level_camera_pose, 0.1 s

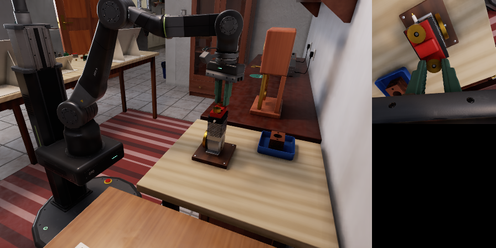R 123 257 691, 1 100 -1, -71 1 70, 22. Base. Camera 448, 1 45 89, 100 -2 0
R531564423501600499429501570022 B500500500

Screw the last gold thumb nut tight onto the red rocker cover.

R530564423500600499429501571035
